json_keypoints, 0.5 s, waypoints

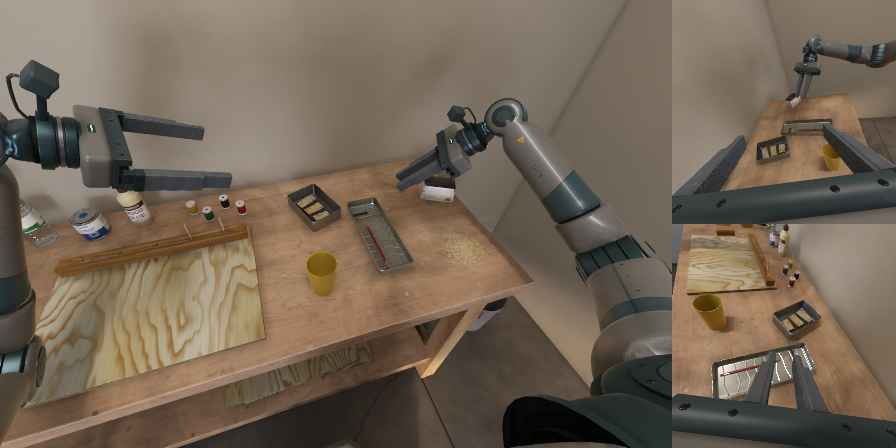R 655 -363 192, 33 61 -72, 91 -41 7, 28. L 600 60 381, 31 -84 -44, -95 -27 -14, 128. Camera 133 -25 648, 67 -20 -72, -29 -96 0
{"right": {"points": [615.3, -436.3, 278.3, 633.4, -352.7, 190.8, 676.8, -372.5, 194.0]}, "left": {"points": [563.6, 161.0, 433.5, 529.9, 39.5, 370.4, 670.8, 80.0, 390.8]}}

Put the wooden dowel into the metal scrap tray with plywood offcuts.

{"right": {"points": [732.3, -409.0, 144.5, 707.0, -332.0, 52.9, 754.8, -331.0, 52.9]}, "left": {"points": [563.3, 161.8, 433.4, 529.5, 40.3, 370.5, 670.4, 80.7, 390.9]}}
